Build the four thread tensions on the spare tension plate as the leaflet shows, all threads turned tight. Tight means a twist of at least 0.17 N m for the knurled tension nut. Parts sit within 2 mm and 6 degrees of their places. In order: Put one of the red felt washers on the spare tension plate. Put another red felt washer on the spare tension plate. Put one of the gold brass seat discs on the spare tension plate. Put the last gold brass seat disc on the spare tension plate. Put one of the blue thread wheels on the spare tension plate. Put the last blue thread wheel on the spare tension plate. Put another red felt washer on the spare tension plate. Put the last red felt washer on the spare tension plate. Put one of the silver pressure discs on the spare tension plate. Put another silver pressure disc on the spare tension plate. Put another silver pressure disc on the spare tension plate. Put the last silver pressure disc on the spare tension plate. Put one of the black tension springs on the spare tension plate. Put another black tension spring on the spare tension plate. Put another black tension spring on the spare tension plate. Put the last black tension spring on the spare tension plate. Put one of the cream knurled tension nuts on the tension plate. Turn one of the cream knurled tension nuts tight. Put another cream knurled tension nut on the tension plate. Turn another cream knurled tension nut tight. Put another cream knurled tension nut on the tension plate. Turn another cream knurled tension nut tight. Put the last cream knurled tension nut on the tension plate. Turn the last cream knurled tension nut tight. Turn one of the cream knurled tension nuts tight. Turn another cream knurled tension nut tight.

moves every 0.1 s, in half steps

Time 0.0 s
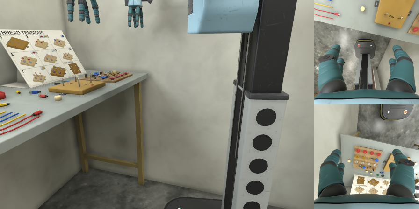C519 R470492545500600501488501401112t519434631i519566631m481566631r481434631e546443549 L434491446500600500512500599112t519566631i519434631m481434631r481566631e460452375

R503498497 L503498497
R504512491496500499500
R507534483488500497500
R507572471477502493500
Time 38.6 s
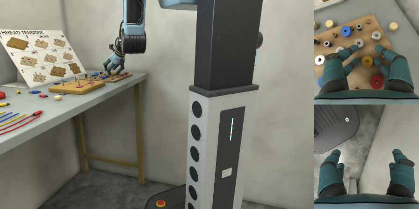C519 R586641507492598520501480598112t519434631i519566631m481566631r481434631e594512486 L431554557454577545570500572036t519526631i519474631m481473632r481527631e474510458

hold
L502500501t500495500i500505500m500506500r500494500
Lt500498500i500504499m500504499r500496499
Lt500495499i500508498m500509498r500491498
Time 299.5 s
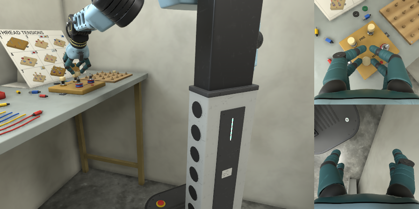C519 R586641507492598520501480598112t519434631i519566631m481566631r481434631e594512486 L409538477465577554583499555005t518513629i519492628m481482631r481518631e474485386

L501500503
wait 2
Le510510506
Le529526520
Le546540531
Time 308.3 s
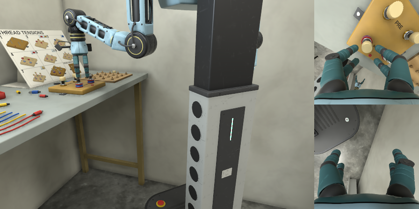C519 R586641507492598520501480598112t519434631i519566631m481566631r481434631e594512486 L416543476501600501461500592036t518526631i519474631m481474631r481526631e482512446

hold
hold
hold
hold
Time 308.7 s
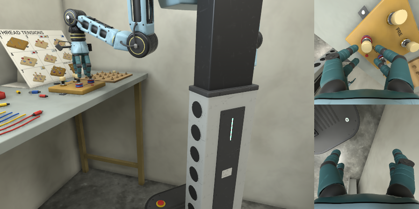C519 R586641507492598520501480598112t519434631i519566631m481566631r481434631e594512486 L416543477500600500451500587036t518526631i519474631m481474631r481526631e483512450

L501498498500500500500
Lt500494500i500506500m500507500r500494500
L501498498500502500500t500497500i500502500m500503500r500498500
L501500498500504500500t500495499i500508498m500508498r500492498
L501500498500506500500t500495500i500505500m500506500r500495500
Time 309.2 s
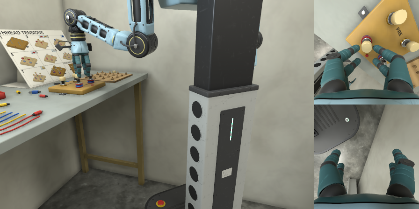C519 R586641507492598520501480598112t519434631i519566631m481566631r481434631e594512486 L416543477500600500452500588028t518522631i519478631m481478631r481522631e483512450

L501500498500506500500m500505500
L501498498500510500500t500496501i500500501m500504501r500497501
L501498496500520500500t500501500i500498500m500504500r500496500
L504500489500558500500t500497498i500506498m500505498r500495498
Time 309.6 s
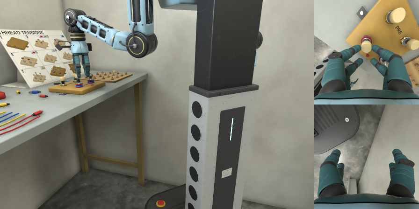C519 R586641507492598520501480598112t519434631i519566631m481566631r481434631e594512486 L416543477500600500457500590023t518519632i519480631m481484631r481517631e482512449

L505500483500598500500t500492497i500512496m500510496r500490496e479504429
L502500477500628500500t500488496i500518494m500515494r500485494e465502409
L499500476500638500500m500512495r500488495e456494403
L492500476501642498500i500517494m500507497r500493497e451488406
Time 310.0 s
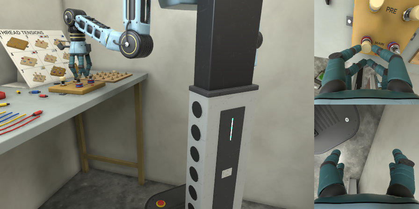C519 R586641507492598520501480598112t519434631i519566631m481566631r481434631e594512486 L416543474500600499523501597019t519517630i519482631m481494627r481507627e477512435

L489498479501642498500e445480410
L484500481501642498500e439474414
L482500486501642498500e437466419
L478500491501642498500e434460429
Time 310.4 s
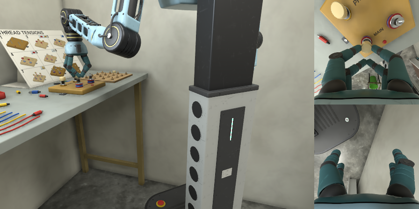C519 R586641507492598520501480598112t519434631i519566631m481566631r481434631e594512486 L414543470500600499589501546019t519517630i519482631m481494627r481507627e467508420

Re500500500 L478500496501640498500e432456437
L478500500501640498500
L479500505501640498500
L479500511501642498500
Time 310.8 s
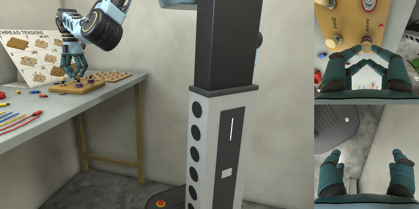C519 R586641507492598520501480598112t519434631i519566631m481566631r481434631e594512486 L410543470500600499593500462019t519517630i519482631m481494627r481507627e455500410

L483500515503642499500
L486498518503642499500
L492500520500640500500
L496498522500640500500
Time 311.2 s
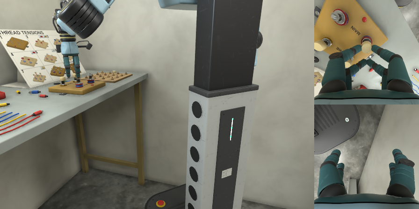C519 R586641507492598520501480598112t519434631i519566631m481566631r481434631e594512486 L407543473500600500532500405019t518517631i519482631m481494627r481507627e443491406

L501498524500640500500
L506498524500640500500
L511500521500640500500
L516500519501640498500
